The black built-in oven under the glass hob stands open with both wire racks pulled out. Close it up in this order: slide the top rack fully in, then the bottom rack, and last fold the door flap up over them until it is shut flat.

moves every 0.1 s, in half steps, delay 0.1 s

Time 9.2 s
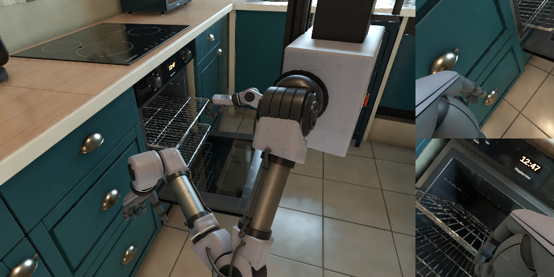C534 R497663537443582507419442509000t515541624i521551625m505550625r489551622l471552609e610656490 L454664388527595484577469444096t515512623i526395624m505394625r484394622l460398603e513641328

R500538500e501542502 L500538500e496540498
R500532500e500542503 L500532500e493536493
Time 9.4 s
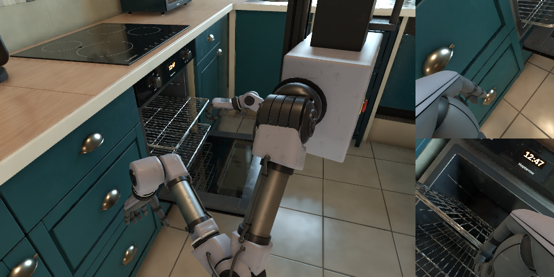C534 R497668537443582507419442509000t515541624i521551625m505550625r489551622l471552609e610661490 L454669388527595484577469444096t515512623i526395624m505394625r484394622l460398603e513645327

R500522500e500532503 L500520500e493524493
L500510500
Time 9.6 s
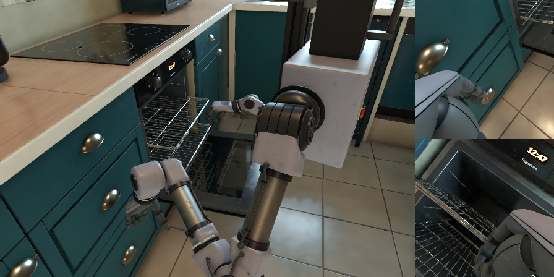C534 R497671537443582507419442509000t515541624i521551625m505550625r489551622l471552609e610664490 L454672388526595484577469444096t515512623i526395624m505394625r484394622l460398603e512648327

hold
hold
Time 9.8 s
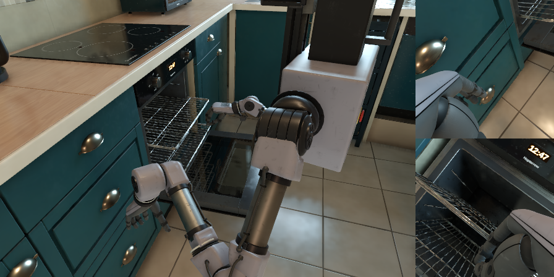C534 R497671537443582507419442509000t515541624i521551625m505550625r489551622l471552609e610665490 L454672388526595484577469444096t515512623i526395624m505394625r484394622l460398603e512648327

L500502500
hold
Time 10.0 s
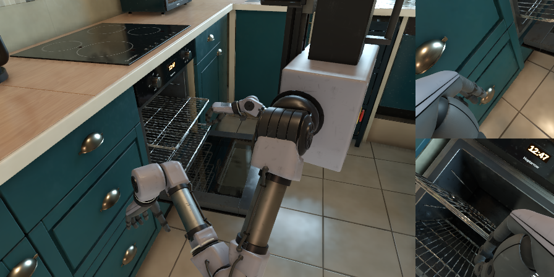C534 R497671537443582507419442509000t515541624i521551625m505550625r489551622l471552609e610665490 L454672388526595484577469444096t515512623i526395624m505394625r484394622l460398603e512648327

R497502500
R479502505
